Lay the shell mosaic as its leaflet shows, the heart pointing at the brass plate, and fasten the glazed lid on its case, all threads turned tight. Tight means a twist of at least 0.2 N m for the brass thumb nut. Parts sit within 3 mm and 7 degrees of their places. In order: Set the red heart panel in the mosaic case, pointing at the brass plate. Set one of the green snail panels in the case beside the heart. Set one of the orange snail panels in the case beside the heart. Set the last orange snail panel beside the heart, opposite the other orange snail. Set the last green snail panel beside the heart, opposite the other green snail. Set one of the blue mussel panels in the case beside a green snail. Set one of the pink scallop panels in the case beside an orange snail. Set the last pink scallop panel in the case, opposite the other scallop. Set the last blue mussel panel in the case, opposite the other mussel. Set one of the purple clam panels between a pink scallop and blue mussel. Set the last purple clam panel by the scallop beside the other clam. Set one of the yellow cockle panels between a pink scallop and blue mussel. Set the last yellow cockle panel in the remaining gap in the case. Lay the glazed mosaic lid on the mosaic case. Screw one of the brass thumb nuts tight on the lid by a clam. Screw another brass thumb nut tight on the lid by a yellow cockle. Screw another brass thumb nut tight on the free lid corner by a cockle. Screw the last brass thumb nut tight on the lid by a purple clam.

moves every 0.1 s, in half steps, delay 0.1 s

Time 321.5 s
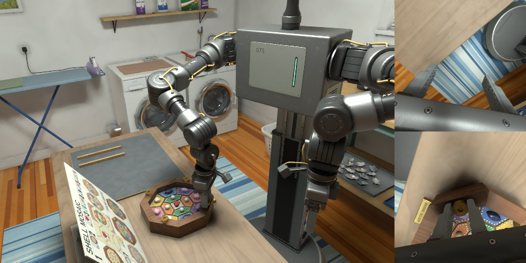C527 R501673452500600500466500406025e466580494 L568638393497600501541500591081e622547373

hold
hold
R498502501500502500510
hold
hold
hold
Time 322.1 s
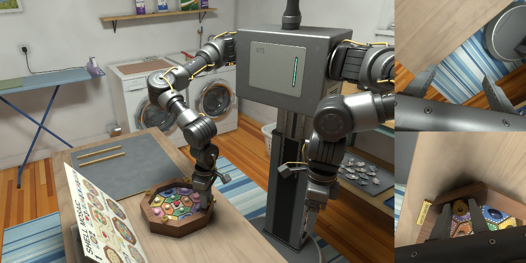C527 R500673452500600500459500409035e466580494 L568638393497600501541500591081e622547373

hold
hold
R502482499
R500460500500500500525e492458497
R497430503e486422496
R489414515e478402506
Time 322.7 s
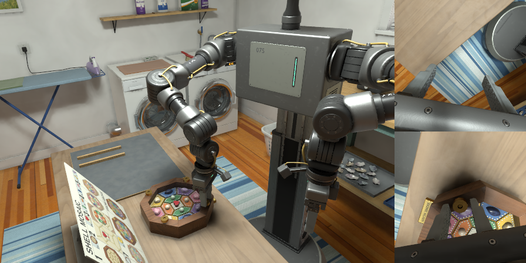C527 R501669452500600500459500409035e465576494 L568638393497600501541500591081e622547373

R468416539e461398531
R444438570e442418561
R427460590e432446586
R418476598e428466603
R417482599e431476613
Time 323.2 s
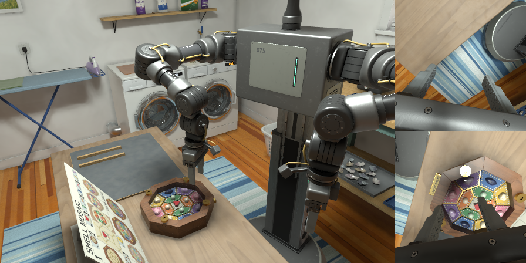C527 R491651464499600500459499409060e454557504 L569638393497600501541500591081e623547373

R420482597502500499500e441472615
R422484600e449474621
R421484598e459476623
R423484594e468480624
R427486587e478482618
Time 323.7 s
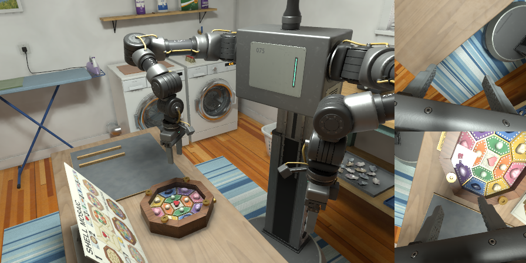C527 R470646490500600500459500409060e440552535 L569638393497600501541500591081e623547373

R438488575e487484601
R453490559
R467492542
R478496527
R488500513
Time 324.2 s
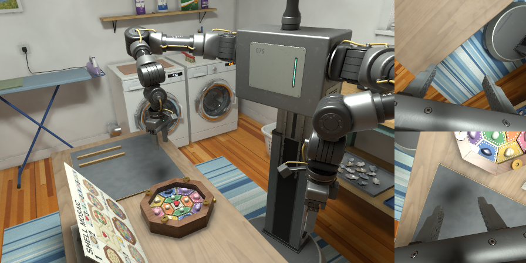C527 R456643508500600500459500409060e437549559 L568638394497600501541500591081e623547373

hold
hold
hold
hold
hold
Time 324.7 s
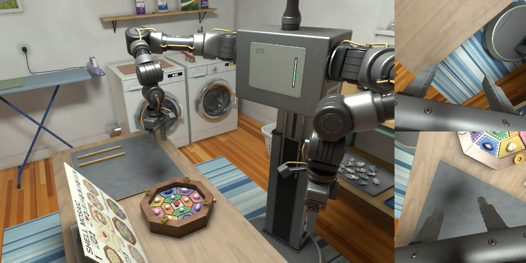C527 R455642509500600500459500409060e437549561 L568638394497600501541500591081e623547373

hold
hold
hold
hold
hold
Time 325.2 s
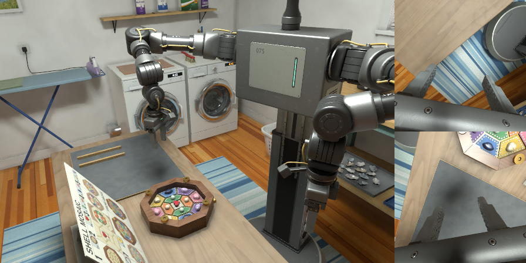C527 R455642509500600500459500409060e437549561 L568638394497600501541500591081e623547373

hold
hold
hold
hold
hold
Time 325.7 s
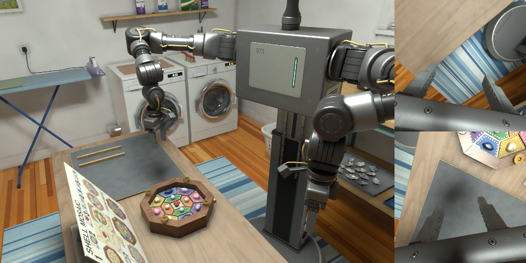C527 R455642509500600500459500409060e437549561 L568638394497600501541500591081e623547373

done
